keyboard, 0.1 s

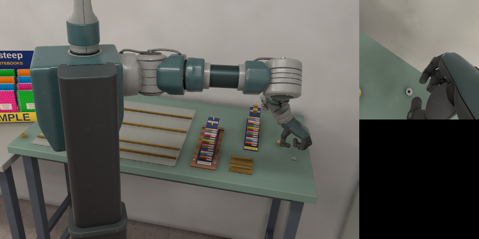R 448 731 1148, -1 100 -1, 98 1 -22, 15, tips 17 25 106, 17 66 107, 6 44 73, -10 40 66, -21 39 59. Base. Camera 768, 2 48 88, 100 -4 0

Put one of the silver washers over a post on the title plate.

> d1 f3
